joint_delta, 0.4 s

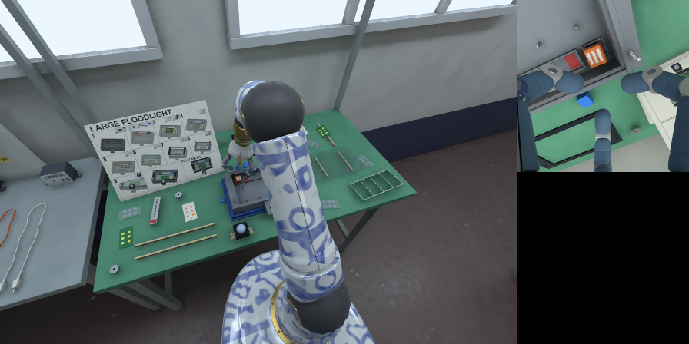R joints -9 34 -12 99 23 43 -55, 565 42 901, 11 15 -98, 77 61 18, 42, tips 0 -29 133, 25 14 132, -25 15 133. Torso joints 518. Base. Camera 13 128 1538, 61 -19 -77, -29 -96 0

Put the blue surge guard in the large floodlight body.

R439537405451546548855501t500500500i500500500m500500500 B500500500
